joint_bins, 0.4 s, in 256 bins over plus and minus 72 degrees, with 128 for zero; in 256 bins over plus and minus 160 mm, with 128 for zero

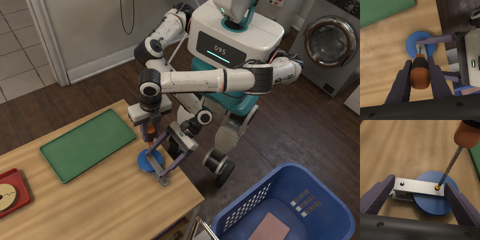R joints 98 -10 -123 93 -127 86 132, 529 12 44, 75 -25 -62, -31 -95 0, 99. L joints 117 -4 -116 57 -53 84 119, 524 -26 190, 1 1 -100, -91 41 0, 29. Torso joints 334. Base. Camera 945 313 999, -53 -29 -79, -58 81 9

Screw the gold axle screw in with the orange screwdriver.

128 128 128 128 128 128 128 177 129 127 125 127 131 127 153 0 128 128 128 128
